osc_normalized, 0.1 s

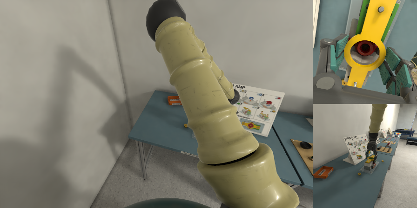R 461 -580 97, 1 0 -100, -76 65 -1, 73. Base. Camera 129 -34 698, 71 -30 -63, -39 -92 0

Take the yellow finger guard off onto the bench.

[0.002, 0.001, 0.038, 0.000, 0.000, 0.000, -0.20, 0.000, 0.000, 0.000]
